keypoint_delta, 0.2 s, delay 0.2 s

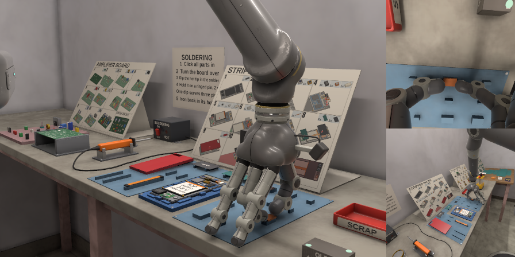R 135 295 698, 0 100 0, -72 0 -69, 16, tips 0 -22 158, 30 119 162, 0 18 160, -30 115 165. Base. Camera 308, 0 19 98, 100 0 0

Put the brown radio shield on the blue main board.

R490484517490501490511501510t500502499i500497502m500498499r500505495
